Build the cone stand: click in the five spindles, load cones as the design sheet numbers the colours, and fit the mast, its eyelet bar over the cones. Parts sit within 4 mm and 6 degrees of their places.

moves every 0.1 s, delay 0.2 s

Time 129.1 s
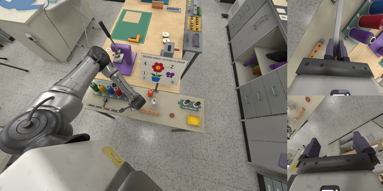C569 R605575225500600500577500436094e614543144 L474684304466593517467471590013e437596340 E539569

L475477521509490488500e442483496
L476478523509490488500e440485491
L477479525509490488500
L478479526509490488500
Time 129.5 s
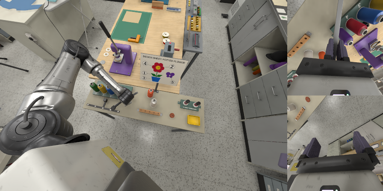C569 R605575225500600500577500436094e614543144 L463673313480595526448468579013e412588338 E539569

L479478528509490488500
L479479529509489488500
L479479529509489488500
L479479529509490488500
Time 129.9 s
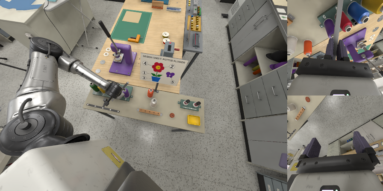C569 R605575225500600500577500436094e614543144 L454664325493593536430470565013e390580330 E539569

L480478530509490487500
L480478530509490487500
L479479529509490488500
L478479529509489488500
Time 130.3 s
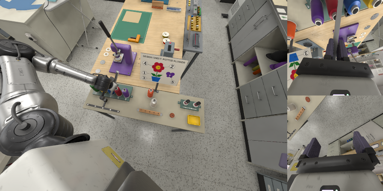C569 R605575225500600500577500436094e614543144 L445654338504588548416477550013e373573318 E539569

L479478530509489488500
L479479530509490488500
L479486529509490487500
Re500499500 L479498528509490488500e489500485
